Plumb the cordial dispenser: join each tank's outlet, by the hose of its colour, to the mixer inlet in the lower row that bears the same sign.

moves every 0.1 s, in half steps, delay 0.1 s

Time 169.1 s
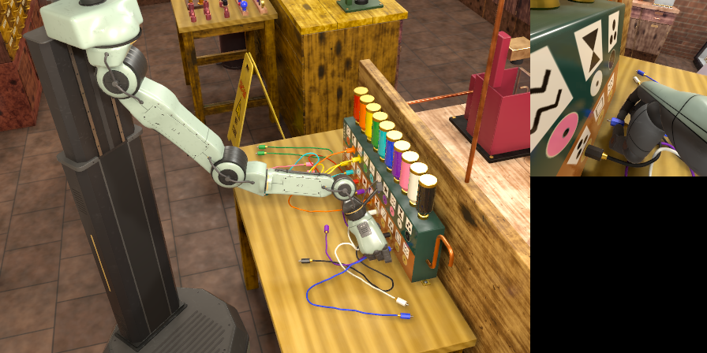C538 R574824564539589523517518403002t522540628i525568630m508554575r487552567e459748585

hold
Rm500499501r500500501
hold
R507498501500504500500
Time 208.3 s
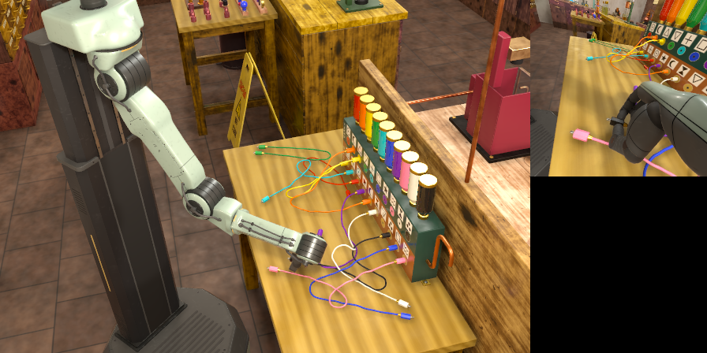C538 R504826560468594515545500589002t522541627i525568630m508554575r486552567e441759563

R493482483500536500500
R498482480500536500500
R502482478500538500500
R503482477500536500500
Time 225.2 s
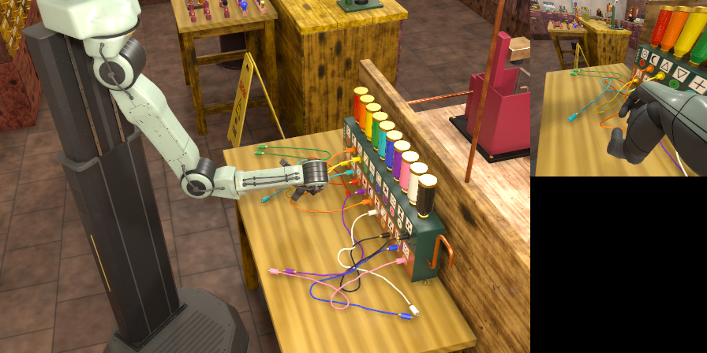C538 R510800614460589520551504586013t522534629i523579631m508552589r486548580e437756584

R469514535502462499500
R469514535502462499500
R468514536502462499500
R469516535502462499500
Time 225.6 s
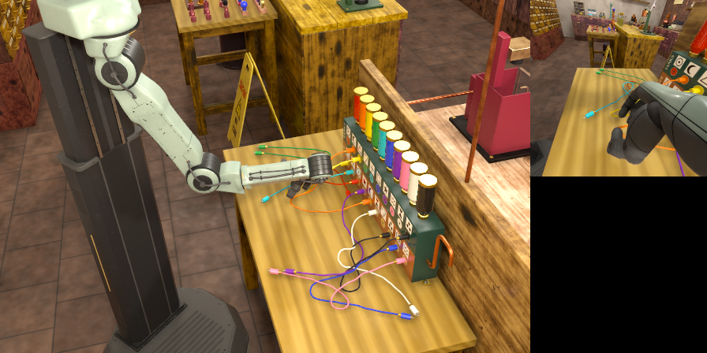C538 R503803622455589508523503597013t522534629i523579631m508552589r486548580e440754588

R469518535500464500500
R471518535500464500500
R471520535503462501500
R471524535503462501500
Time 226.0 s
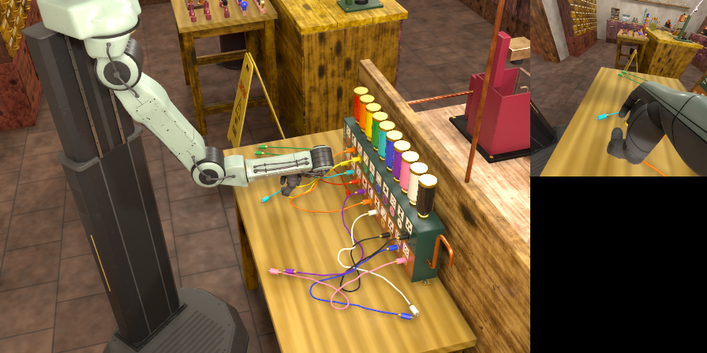C538 R496807629455589495494503600013t522534629i523579631m508552589r486548580e443753593

R473526534502464499500
R475528533502464499500
R475528533502462499500
R478530531502462499500
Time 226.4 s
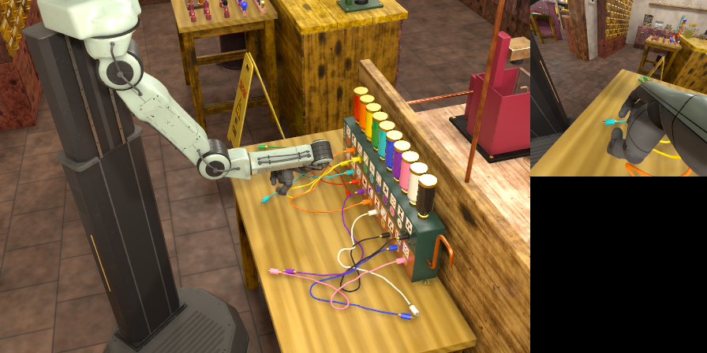C538 R490813636458589484466501594013t522534629i523579631m508552589r486548580e446750599

R483532523501462502500
R488530516501464502500
R493524508502470499500
R497518504502478499500
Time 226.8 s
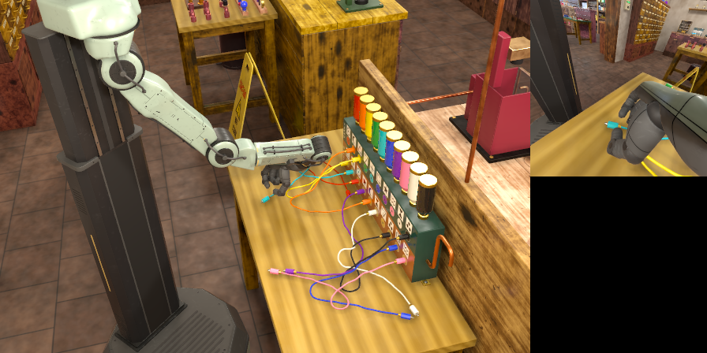C538 R486820641464589473440500580013t522534629i523579631m508552589r486548580e452745608

R500510500502488499500
hold
hold
R489508504500498500500
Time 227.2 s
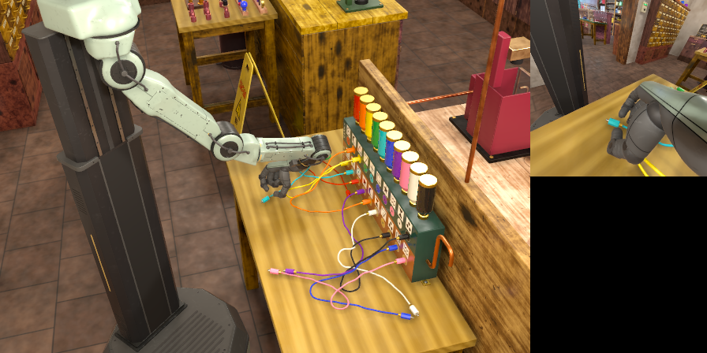C538 R486823641468590470431500573013t522534629i523579631m508552589r486548580e454743610

R477518508
R476524507500498500500
R486524503
R495526503
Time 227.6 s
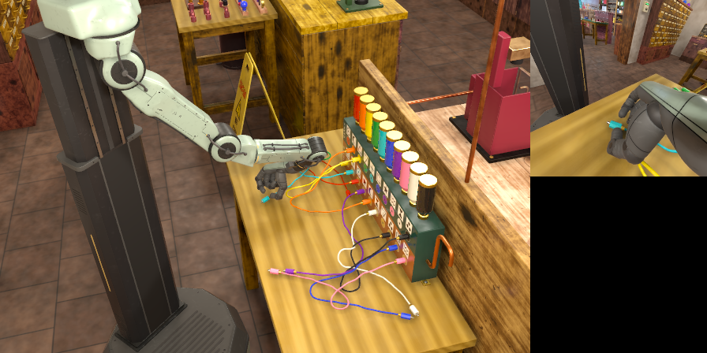C538 R483826642468590469430500572013t522534629i523579631m508552589r486548580e452744611

R498524501t500502500i500498500
R500518500t500505500i500495500
R500516500
Ri500495500
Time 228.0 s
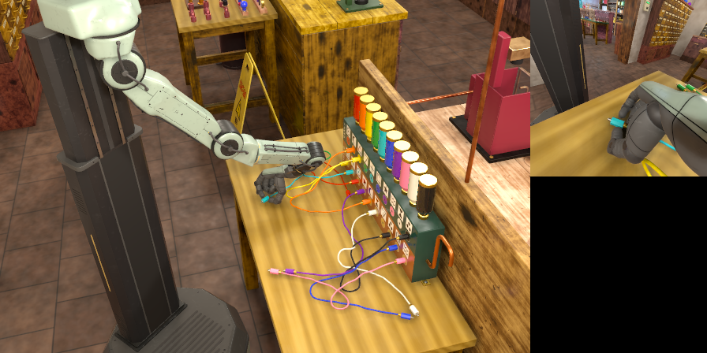C538 R482831643468590469430500572010t522536629i523577631m508552589r486548580e455742612

Ri501495500
Ri500495500
Rt499502500i500495500
Rt499498500i500499500
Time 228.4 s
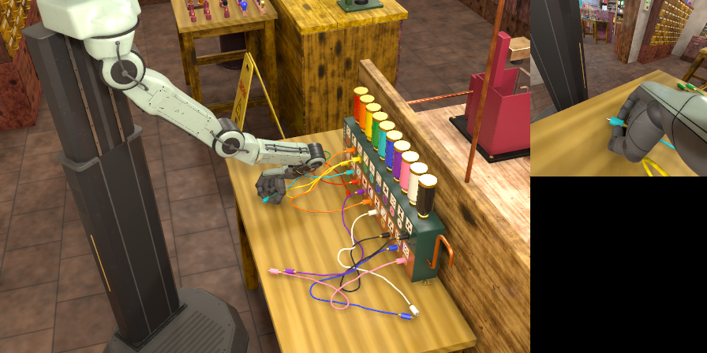C538 R482832643468590470430500572004t523538628i524571631m508552589r486548580e455741613

Rt500506497i501493496m500500498r500500498
Rt501514493i503486492m500500496r500500496
Rt502520490i504482489
Rm500500496r500500496
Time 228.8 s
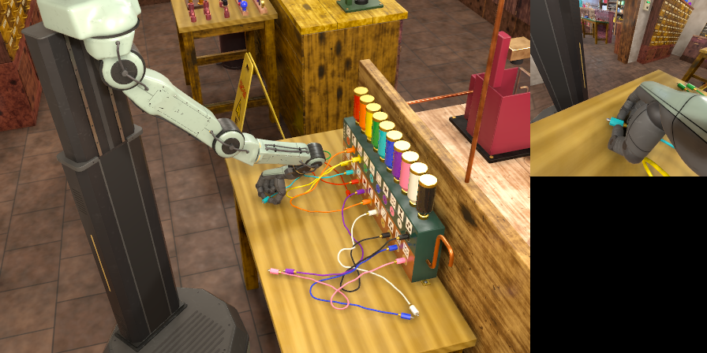C538 R482832643468590470430500572002t523540627i525569630m508552587r486548578e455741613

Rt502520491i504482490m500500496r500500497
Rm500500496r500500497
Rm500500496r500501497
Ri504482489m500500496r500501497
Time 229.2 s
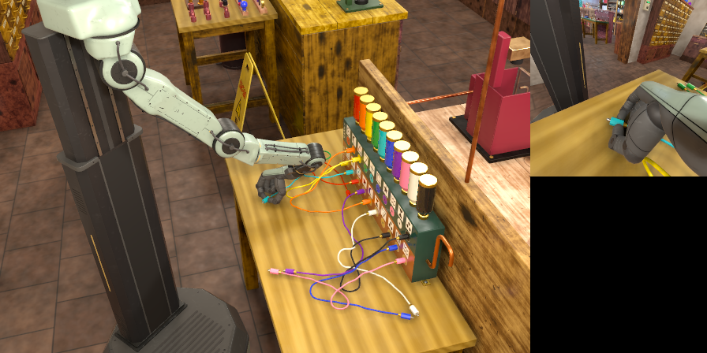C538 R482832643468590470430500572001t523540627i525568630m508552582r486548573e455741613

R500492500
R500482500m500501497r500501497
R500472500499508498500t502516493i503485492m500501497r500501497
R501466497499518498500t501512495i502488494m500501497r500501497
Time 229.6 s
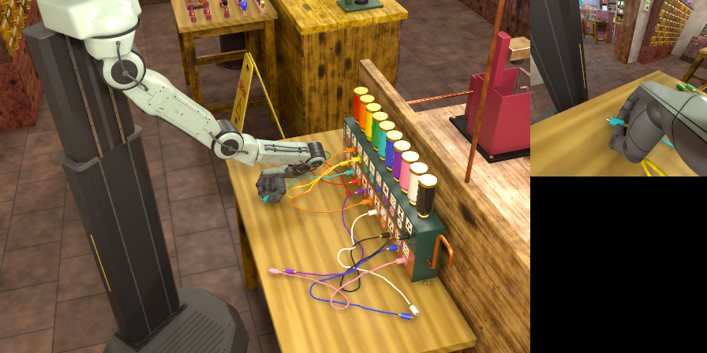C538 R482830643468590470430500572001t522541627i525568630m508553578r486550570e454743612

R502460495500528500500t502509496i502491495m500501498r500501498
R504458495498536501500t502512495i502488494r500502499
R504458495498538501500t502514494i503486492
R506456494500540500500t502516493i503484491
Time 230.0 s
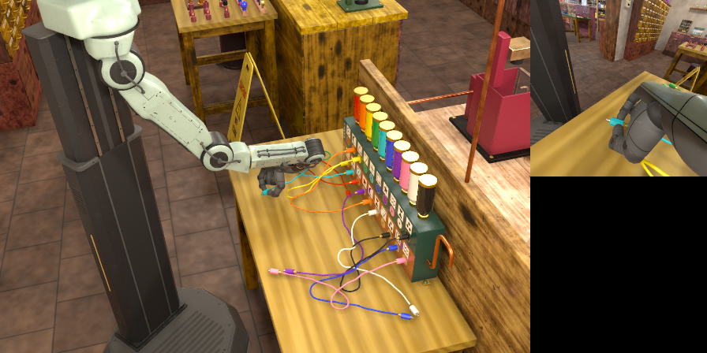C538 R482822643464590476446501584002t523540628i524569630m508554575r486551567e445750606

R506458494500540500500t503518491i504483489m500500501
R508458493498538501500t503520490i502481488
R509458492498538501500
R512460493498540501500
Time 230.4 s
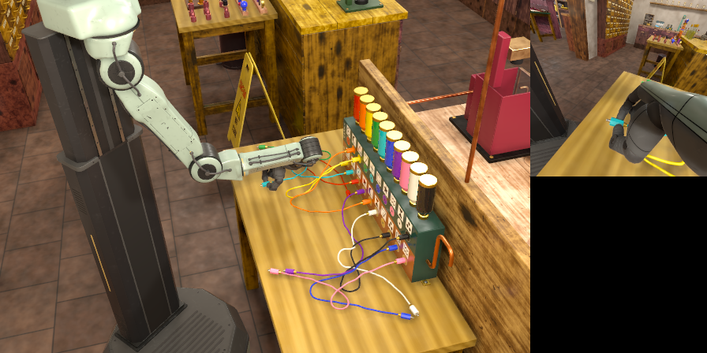C538 R484812642459590487473502596001t522541628i525568630m508554576r486552567e438755599

R514460492498540501500
R513460490498538501500
R515462489500538500500
R517462490500538500500
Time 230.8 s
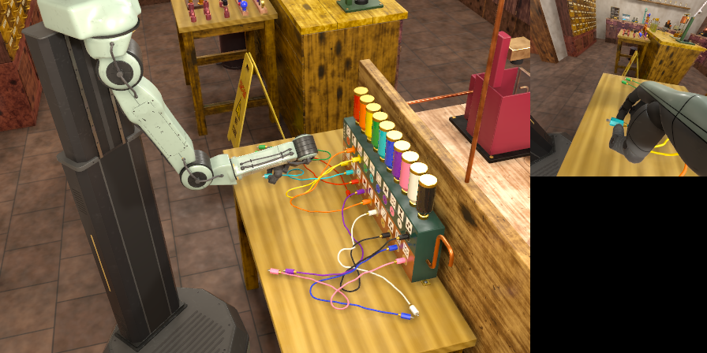C538 R486803641456590498503503600001t522541628i525568630m508554576r486552567e431758595

R519464489498538501500
R521466488498538501500
R521468488498538501500
R524468486500538500500
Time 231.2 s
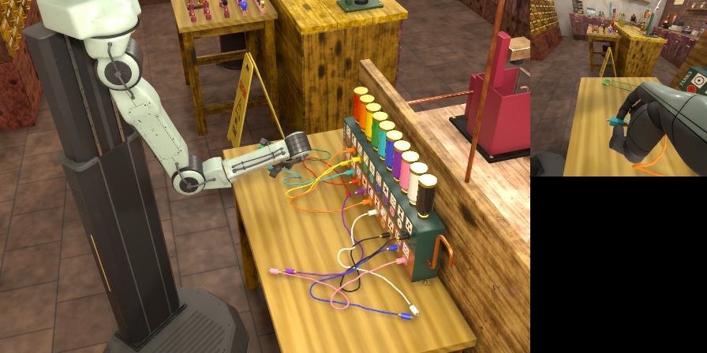C538 R491795639458590511532504595001t522541628i525568630m508554576r486552567e426760592

R526470485500538500500
R528472484498538501500
R531474485498538501500
R531476485498538501500
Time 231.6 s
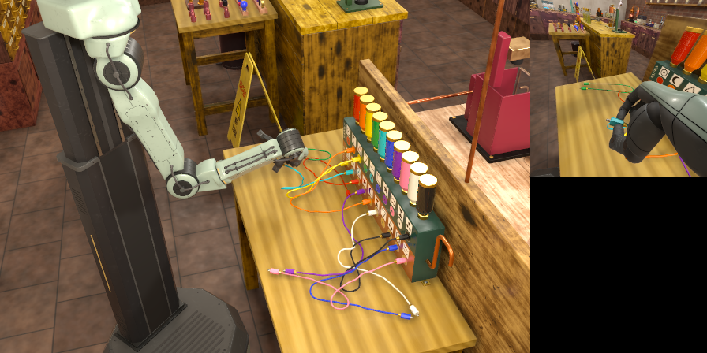C538 R497788636462590522559505581001t522541628i525568630m508554576r486552567e422761590

R532480484500536500500t504520489
R534482483500536500500t504518491i502483490
R534484483498538501500t504517491i502484490
R534488483498538501500t503514493i501487492m500500499
